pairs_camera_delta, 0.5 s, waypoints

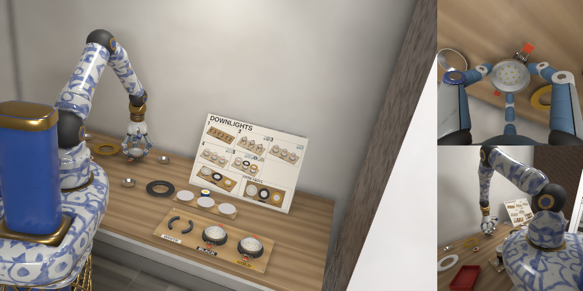R -359 23 1733, -13 88 45, -97 -22 14, 66, tips 0 -42 146, 35 20 146, -36 20 146. Base. Camera 899, 13 -88 -45

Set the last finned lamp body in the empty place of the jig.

position x=+46 y=-7 z=-86 rotation rx=-0.1 ry=+1.1 rz=+0.0 grip=-15 thumb thumb_x=+0 thumb_y=+15 thumb_z=-4 index index_x=-19 index_y=-10 index_z=-6 middle middle_x=+20 middle_y=-11 middle_z=-6 | base forward=+0 left=+0 turn_left=+0.0
